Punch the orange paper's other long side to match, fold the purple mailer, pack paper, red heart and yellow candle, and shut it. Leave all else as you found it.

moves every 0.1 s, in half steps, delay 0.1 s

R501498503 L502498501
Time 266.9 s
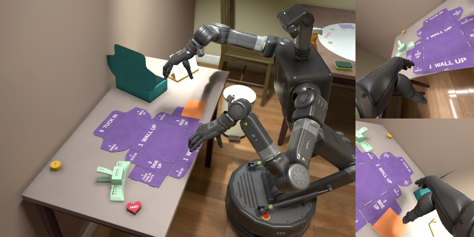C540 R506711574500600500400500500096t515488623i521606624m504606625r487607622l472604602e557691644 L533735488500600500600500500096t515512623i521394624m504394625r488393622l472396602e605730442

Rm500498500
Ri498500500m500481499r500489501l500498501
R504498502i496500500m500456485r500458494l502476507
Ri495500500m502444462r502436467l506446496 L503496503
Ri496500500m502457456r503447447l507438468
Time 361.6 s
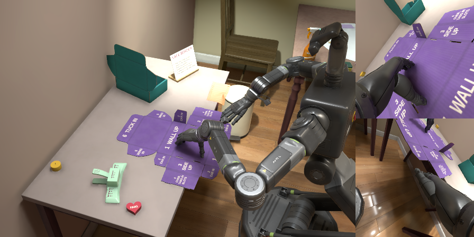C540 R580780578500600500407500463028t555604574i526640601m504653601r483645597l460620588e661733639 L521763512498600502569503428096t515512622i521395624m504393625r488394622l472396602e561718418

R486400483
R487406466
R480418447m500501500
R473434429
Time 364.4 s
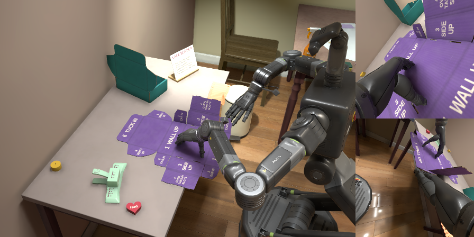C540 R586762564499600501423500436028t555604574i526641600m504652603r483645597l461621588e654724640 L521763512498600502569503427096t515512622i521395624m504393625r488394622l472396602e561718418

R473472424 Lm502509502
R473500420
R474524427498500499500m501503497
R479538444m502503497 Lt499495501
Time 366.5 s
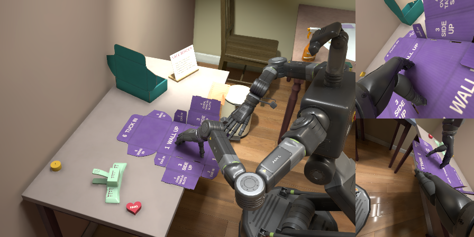C540 R580767544500600500423500436029t555604574i526641600m505655601r483645597l461621588e636730628 L521763512498600502569503427096t515512622i521395624m504393625r488394622l472396602e561718418

R511462520
R521440531500502500500m499499501
R531422527500508500500m499499501 Lt498495501
R543420513500518500500m500502497e504450520
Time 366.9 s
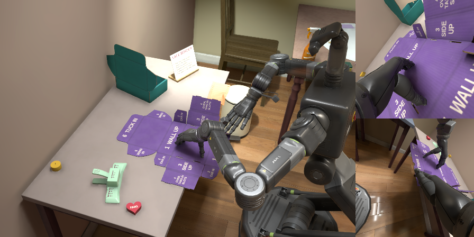C540 R584755549499600500421499439027t555604574i526641600m504651605r483645597l461621588e639724632 L521763512498600502569503427096t515512622i521395624m504394625r488394622l472396602e561718418

R544434496501520498500m500502498
R535452492501518498500m500503496 Lm501509502
R520472494501510498500 Lt499495501
Rm500502497
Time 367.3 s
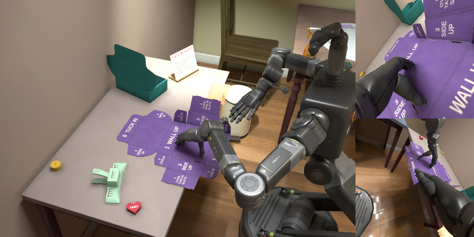C540 R590747548500600500415500447029t555604574i526641600m504654602r483645597l461621588e637717633 L521763512498600502569503428096t515512622i521395624m504393625r488394622l472396602e561718418

R502496501m500499500
Rm500499501
hold
hold
hold
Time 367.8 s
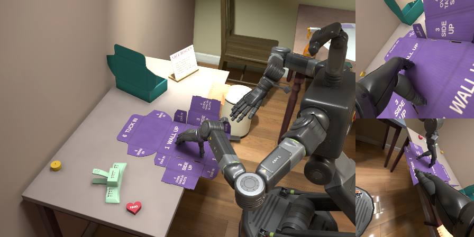C540 R590746548500600500415500447028t555604574i526641600m504653602r483645597l461621588e637717633 L521763512498600502569503428096t515512622i521395624m504393625r488394622l472396602e561718418

hold
hold
hold
hold
Lm501510502
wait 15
Rl500501498 Lm502510502
Rt512490506i499497503m500497503r500499501
Rt523464522i497485513m500486512r501494507l500501499
Rt513434540i496477518m500475518r503484514l503497504 Lm501510502
Rt477412545i496471518m500463519r504478517l507493507
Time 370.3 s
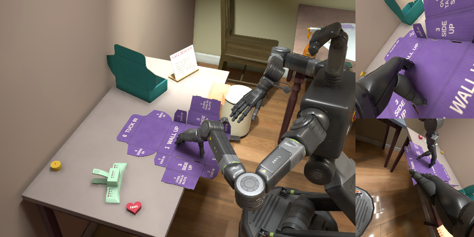C540 R590746548500600500415500447044t576575593i523626614m504640613r484639604l461620589e637717633 L521763512498600502569503428096t515512622i521395624m504393625r488394622l472396602e561718418

Rt445416531m500467512r503476515l510485513
Rt448447513m500478505l508488510
Rt470470499r501484506
Rt489488497l502497502
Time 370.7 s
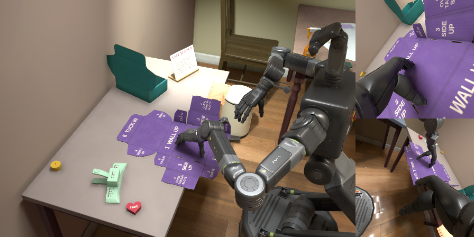C540 R590746548500600500415500447096t523494625i521606624m504607625r487614619l471605601e637717633 L521763512498600502569503428096t515512622i521395624m504394625r488394622l472396602e561718418

Rt492494498l501499501
R498500499500502500500l501499501
R490496493500506500500 L505514498
R476494485500512500500 L505502498
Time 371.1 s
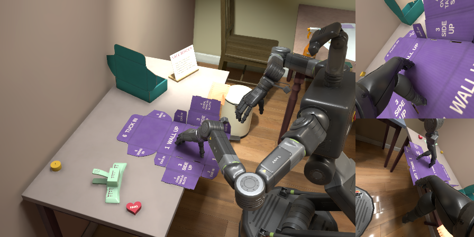C540 R590746548500600500414500449096t515488623i521606624m504607625r487607621l472604602e636717633 L521763512498600502569503428096t515512622i521395624m504393625r488394622l472396602e561718418

R455488473500522500500 L503484497
R438482463499532502500l500501500 L500468496497504497500t499496501
R430478455499538502500 L488464483499512497500t500502500m500504500
R431480453499540502500 L473472468498520499500t501504500m499494499
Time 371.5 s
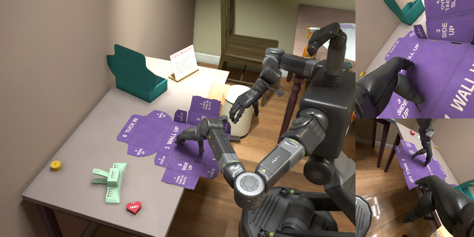C540 R579744541500600500406500465096t515488623i521606624m504607625r487607621l472603603e625715624 L520759511500600501567501426094t514508623i521395624m505403627r488394622l472396602e561716417

R434486448500540500500 L463484457500526500500m499491499
R435492444500540500500 L457488454500528500500t501502500m499492499
R436500442500540500500e439474413 L455490453500530500500
R437504445501538503500e449454420 L458492452500530500500
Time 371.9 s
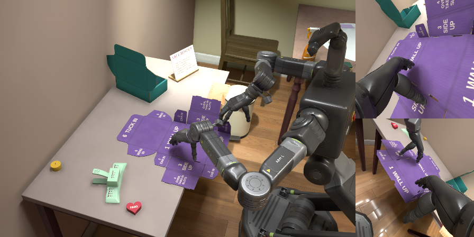C540 R566742531501600500400501491096t515488623i521606624m504607625r487607621l472603603e612711608 L512757502500600501553501415096t515512623i521395624m504394626r488394622l472396602e564712414

R426518464501524503500e465438442 L458492452499528502500
R413528489e479448464 L458492452499528502500
R405538516499494502500e495484491 L457492454497528501500
R404542533498484504500e500514500 L456490456498530499500
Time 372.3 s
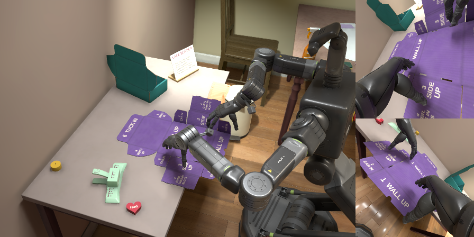C540 R550747527500600501400500501096t515488623i521606624m504607625r487607621l472603603e607702600 L504756493500600501536501407096t515512623i521395624m504394626r488394622l472396602e564712414

R405546540498476504500 L459490455500528500500
R409544540498476504500 L464492459500526500500
R429534531499480502500 L473494468499520502500
R450524523499486502500 L483496479499514502500
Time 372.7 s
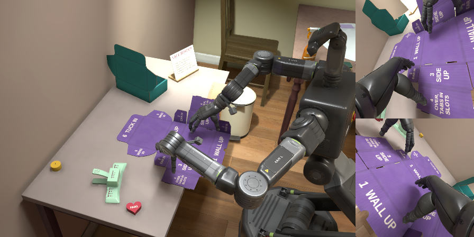C540 R533755533499600500401499487096t515488623i521606624m504607625r487607621l472603603e607707600 L496755485500600501520501402096t515512623i521395624m504394626r488394622l472396602e561714417

R475512513 L494496489
R492504507 L500496496
hold
hold
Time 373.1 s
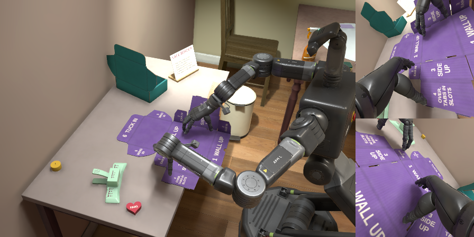C540 R529757535499600500401499484096t515488623i521606624m504607625r487607621l472603603e607709599 L495754483500600501517501401096t515512623i521395624m504394626r488394622l472396602e561714418

hold
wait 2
R504498500 L502498501
hold
hold
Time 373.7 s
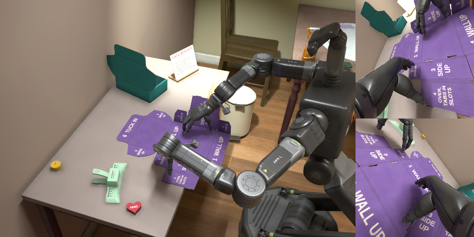C540 R529757535499600500401499484096t515488623i521606624m504607625r487607621l472603603e607709599 L495754483500600500517500401096t515512623i521395624m504394626r488394622l472396602e561714418

R503496499 L502498501
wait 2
Lt503498501i500498499
Lt530479502i501490496m500493499r500497499
Lt556449491i503475486m500480496r499489496l498496498
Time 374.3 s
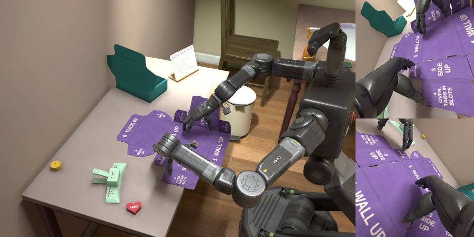C540 R529757535499600500401499484096t515488623i521606624m504607625r487607621l472603603e607709599 L495755483500600500517500401096t522508624i522392623m504393626r488393622l472396602e561715418

Lt556421471i504469479m500462484r497480491l494490493
Lt523410454i504473478m500466483r495469480l490485487
Lt491430459i503481481m500478485r496476483l490485485
Lt479460476i502492491m500490491r498486489l493488487
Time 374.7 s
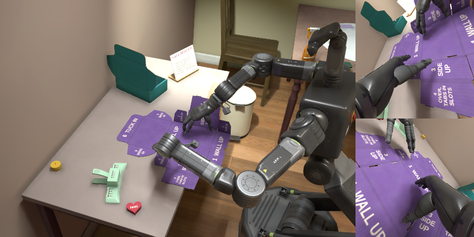C540 R529757535499600500401499484096t515488623i521606624m504607625r487607621l472603603e607709599 L495755483500600500517500401042t574413584i526360601m504354609r483363605l464384593e561715418

Lt484485492i501497496m500493493r499493493l497494493
Lt492494498i500500499r499495495
R504500502 L500498496500502500500t494497499i500500499l500499499
R504502502 L495500482500506500500t496498500i500500499
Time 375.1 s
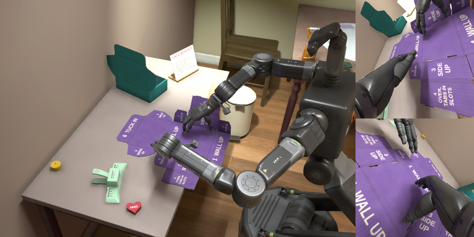C540 R529757535499600500401499484096t515488623i521606624m504607625r487607621l472603603e607709599 L495755483500600500517500401029t558398576i526361602m504347602r482355598l460377586e561715418

R503508503499498502500 L482506461500512500500t498498499i501496495
R504514502 L470512436500518500500t498499499e486504516
R504520502 L461516416498524499500t499499499e479506526
R502522501 L454516407497528501500t501500499i500496495
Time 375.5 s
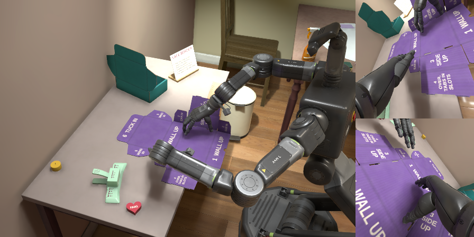C540 R529760535498600499402498483096t515488623i521606624m504607625r487607621l472603603e607711600 L490757472500600500506500400028t555396575i527360601m504347602r482355597l460377585e559715420

R502524501 L459522411497528501500t501500500
R502522501 L465534427500524500500
R503520499e499506493 L478542451500518500500
R504518502 L492544483
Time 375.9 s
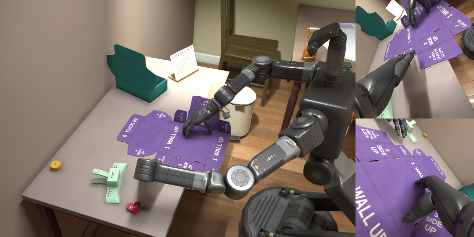C540 R529763535497600499402497483096t515487623i521606624m504606625r487607621l472603603e608713600 L482763458500600501490501401028t556396574i526359601m504347602r482355597l460377585e552718430

R504518502m500500501 L503534503497504501500t501500500
L505520509
R504518502
Lt497499500
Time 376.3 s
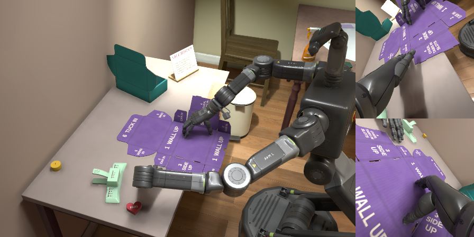C540 R529763535497600499402497483096t515487623i521606624m504606625r487607621l472603603e608712599 L483768458500600500488500401029t557397574i526359601m504347602r482355597l460377585e552719431

hold
Rt501502501
Rm501501502 Lt501500500
Rt501503501 L500496500
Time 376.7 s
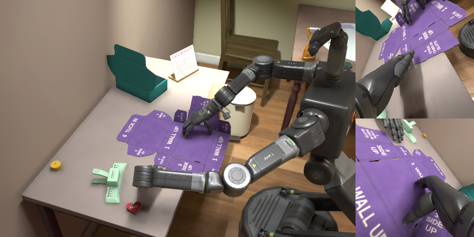C540 R529763535496600499402496483096t515487623i521606624m504606625r487607621l472603603e608712599 L483768458500600500488500401028t554396574i526359601m504347602r482355597l460377585e552719431

Lt501500500
Lt501500500
Rt501503501
hold
Lt499500500
R504520502502500496500
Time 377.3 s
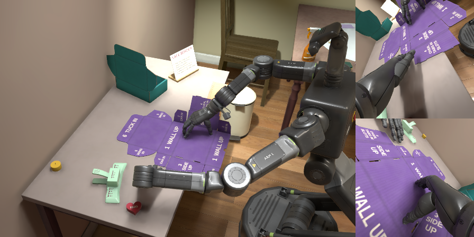C540 R529763535496600499402496483096t515487623i521606624m504606626r487607621l472603603e608713599 L483768458500600500488500401028t556396574i526359601m504347602r482355597l460377585e552719431

R506518501503500503500t502504501m501502500
R509516500506500511500
R511514500509500524500e508526510
R511512500512500532500t502505501e514542513
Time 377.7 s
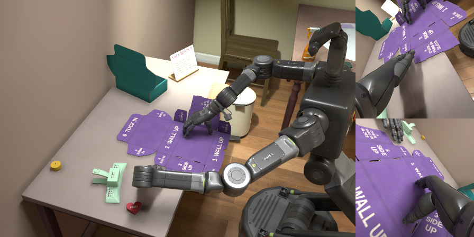C540 R529763535489599503402490483096t514486622i521606624m504607626r487607621l472603603e608713600 L482768458500600500488500401028t555396574i526359601m504347602r482355597l460377585e552719431

R511512500511500534500t502506502e514546513 L502496501
R509512500508500530500t503507502 L501496503
R505514502504500520500 L506498511
R503516503502500510500t503506501 L512500523
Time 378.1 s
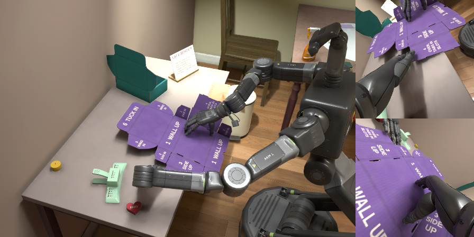C540 R530762534472595509405473482096t514487622i521606624m504607625r487607621l472603603e610718602 L483768459500600500488500401028t555396574i526359600m504347602r482355597l460377585e552719431

Rt503505501 L516502532
L515500535
R496518505496500494500m500499500 L513486534
R493520506494500484500m500498500 L512470536
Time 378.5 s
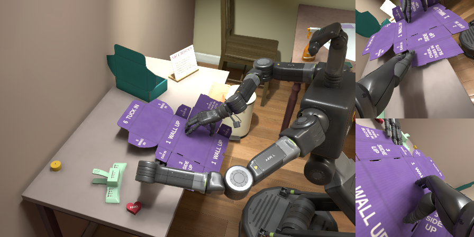C540 R531762534472596508405474482096t514488622i521606624m504608625r487607621l472603603e610718602 L485767465500600500488500401028t555396574i526359600m504347602r482355597l460377585e554720429

R492524507490500474500 L516454547
R492524507490500469500t504504501m500497500 L520446562m501499499
R493524506487502470500m501497501 L524458577
R496524505489502475500 L528480583e496498505
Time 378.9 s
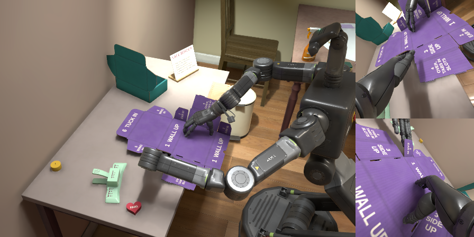C540 R530763535492600502402492483096t515487622i521606624m504608624r487607621l472603603e608716600 L489759475500600499489499401027t555396574i526359600m504349604r482355597l460377585e554719428

R498522504492500483500m501496502 L529510581m501497497
L526530569m501497496
Rm500496502 L521542551
L512538532
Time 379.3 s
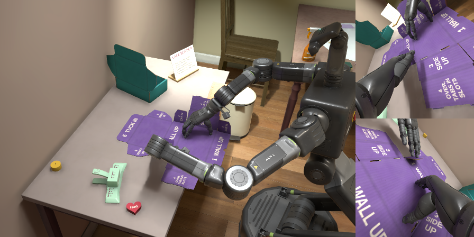C540 R529763535498600499402497483096t516488623i521606624m504608624r487607621l472603603e608716599 L493763489500600500488500401029t555396574i526359600m504347602r482355597l460377585e554721429

Rm500496502 L502512505
Rm500496502 L495480482
Rm501495502 L484450453
Rt502504501 L476440428
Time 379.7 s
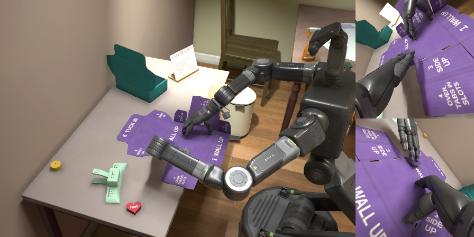C540 R529763535497600499402497482096t516488622i521606624m504607625r487607621l472603603e608716599 L493762487500600500488500401029t555396574i526359600m505345600r482355597l460377585e554721429

L479454405500498500500m500501502
Rt501504501 L496476397500492500500
L535494404498484499500m500501502
Rm500495502 L575502422498476499500
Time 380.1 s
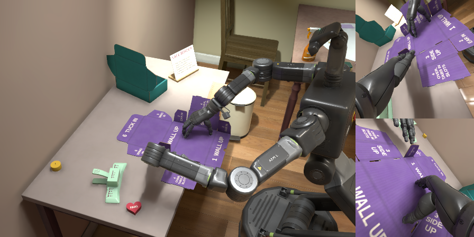C540 R529763535497600499402497483096t516488622i521606624m504607625r487607621l472603603e608716599 L492756468500600500493500400029t555396574i526359600m505346601r482355597l460377585e559716421

L603504437500472500500
L613504446500470500500m499500500e615352407
L613504446500468500500m500500499
Rm501494502 L611506445501468498500
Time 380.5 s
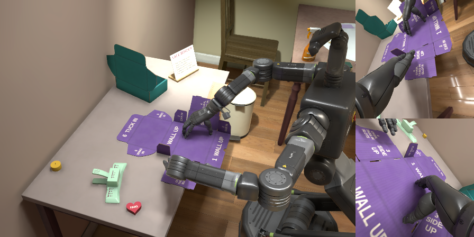C540 R529763535497600499402497483096t515488622i521606624m503607625r487607621l472603603e608716599 L512757457499600499512499401029t555396574i526359600m504346602r482355597l460377585e580691402

L610508442501468498500m500501500
L612508443501468498500
L609508444500470500500e618448481
Rt501504500 L605510447500470500500e621478480
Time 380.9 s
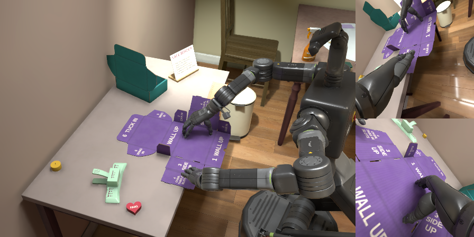C540 R529763535497600499402497483096t516488623i521606624m504607625r487607621l472603603e608716599 L533758446500600499533500405028t555396574i526359600m504347602r482355597l460377585e601674398

Rm501493502 L584540461501474498500m500499500e590502481
L560574479501476498500
Rt501503501 L527606499499482497500
Rm502491502 L501612512498486499500
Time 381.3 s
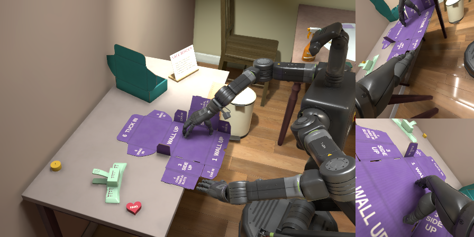C540 R529763535497600499402497483096t515489622i521606624m504608625r487607621l472603603e608716599 L546770440500600500548500412029t555396574i526359600m504346602r482355597l460377585e612676396

L464584530498490499500
L434540543
Rm502492502 L437480542
R505520502500500496500 L463434527
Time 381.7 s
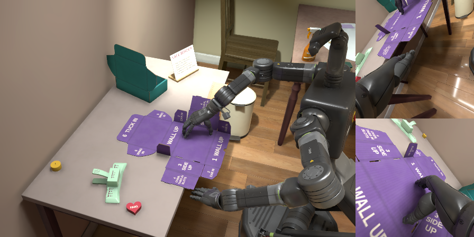C540 R529763535497600499402497483096t515487622i521606624m504607625r487607621l472603603e608716599 L537780447501600500551499414029t555396574i526359600m504346602r482355597l460377585e598682397

L493404521e524446511
L508402530e530440511
Rt500504501 L517412549m500499499e521442516
R504520502m501491502 L522426567e511446520
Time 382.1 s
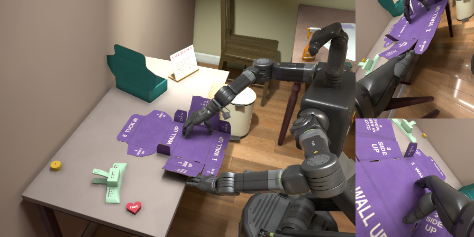C540 R529763535497600499401497483096t516488622i521606624m504607625r487607621l472603603e608716599 L537763452500600499552499414029t555396574i526359600m504347603r482355597l460377585e602671399

L528446583m500499499e493444530
Rt500505501 L529464590m500499498e476444538
Rm501491502 L530488593i503496495e454444549
Rt500504501 L529508590i504496494
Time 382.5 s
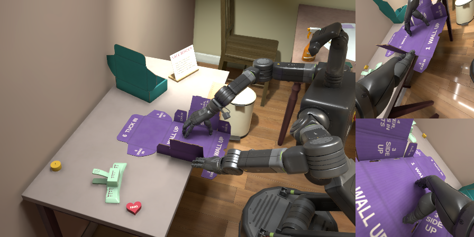C540 R529763535497600499401497483096t515488622i521606624m504607625r487607621l472603603e608716599 L543755468500600499552499414028t555396574i525360601m504347603r482355597l460377585e598659406

Rt500504501 L525520575i504496494m500499498
Rm501490502 L518522557i504496493m500499498
L509516533i503496493
Li503496493
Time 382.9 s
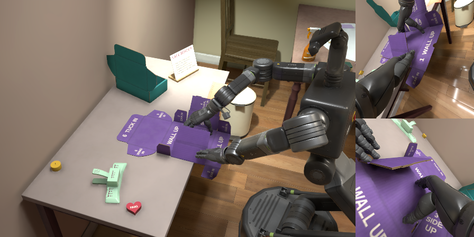C540 R529763535497600499401497483096t515488622i521606624m504607625r487607621l472603603e608716599 L546759479500600499552499414028t555396574i527358600m504349605r482355597l460377585e586651418

Li502496493
Li502496492
L501498503i503496491
L501500503500500500500i502496492
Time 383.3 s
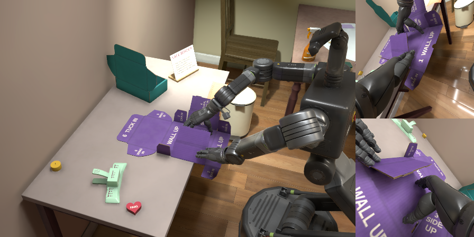C540 R529763535497600499401497483096t515488622i521606624m504607625r487607621l472603603e608716599 L546759479500600500552500414029t555396574i527355594m504349605r482355597l460377585e586651418

Rm501490502 L497496492i502498496
L492488474i501499499
L486484450i500501501
L480490423i499501502
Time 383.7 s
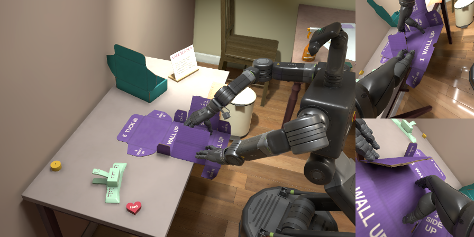C540 R529763535497600499402497483096t516488622i521606624m504607625r487607621l472603603e608716599 L545758475500600500552500415031t555396574i529353589m504349605r482355597l460377585e592655412

L479506405i499502504e574570428
L488528396i498504508
Rt499504500 L498544398496506498500i497508512
Rm501489502 L502546404495518498500i500510515
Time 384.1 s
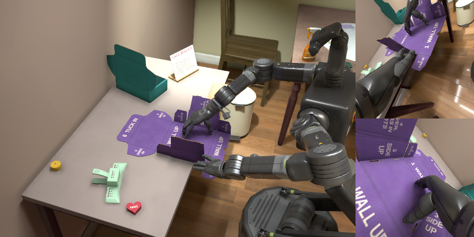C540 R529763535497600499401497483096t515488622i521606624m504607625r487607621l472603603e608716599 L542761457499600503551503414033t555396574i525348585m504349605r482355597l460377585e606670399

L498538418493530497500i502509512
Rt500505501 L491522432495538498500
L489522447496542498500i500500501
L492534464498542499500
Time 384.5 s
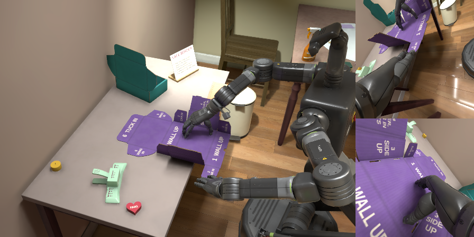C540 R529763535497600499401497483096t515488622i521606624m504607625r487607621l472603603e608716599 L542767442500600500531500405028t555396574i527357597m504349605r482355597l460377585e608681395

L498548486498538499500
L505554509500536500500
L510534531499528502500
L517498549
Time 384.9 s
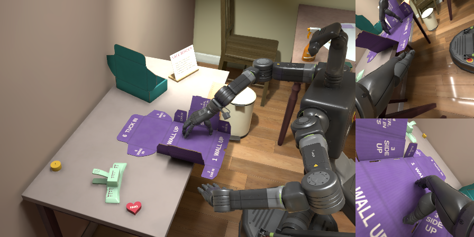C540 R529763535497600499401497483096t515488622i521606624m504607625r487607621l472603603e608716599 L542776442500600500507500400029t555396574i527356597m504349605r482355597l460377585e601687394

Rm501489502 L518456552
L516428542
L511420538m500497496
L515426549501500498500
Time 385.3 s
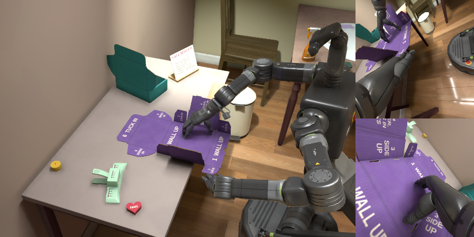C540 R529763535497600499402497483096t515488622i521606624m504607625r487607621l472603603e608716599 L545765450499600500506500400028t555396574i527356597m504350606r482355597l460377585e605683395

L520446566m500496495
Rm502488502 L525474580m501495493
L526500582m501495492
L523524574m501495492
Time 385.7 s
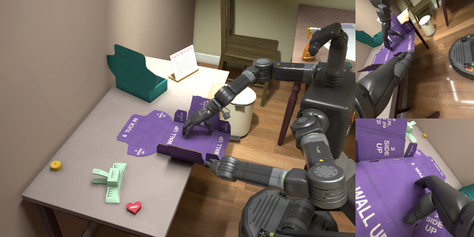C540 R529763535497600499401497483096t515488622i521606624m504607625r487607621l472603603e608716599 L550759464500600499506499400029t555396574i527356597m504350606r482355597l460377585e603681395

L520538557m501495492
L513542539m501496492
Lm501496492
L498492499m501497493
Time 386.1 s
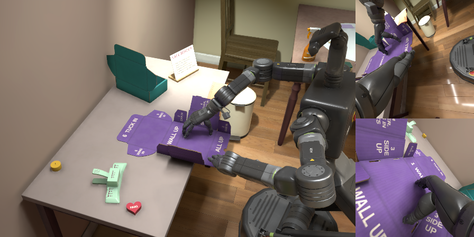C540 R529763535497600499401497483096t515488622i521606624m504607625r487607621l472603603e608716599 L552765472500600500506500400030t555396574i527356597m504346600r482355597l460377585e597683397

L489462471m501498495
L478444442
Rm501488501 L472452417m500501501
L475482401500502500500m499502505e541494492
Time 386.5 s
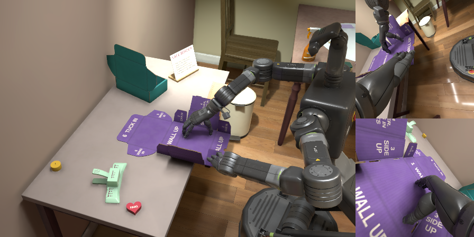C540 R529763535497600499401497483096t515488622i521606624m504607625r487607621l472603603e608716599 L549757462500600500506500400031t555396574i527356597m505344595r482355597l460377585e604681395

Rm500488502 L489526409498504499500
L509570436498506499500m500502505
L525600474498506499500
L528612511m500501502
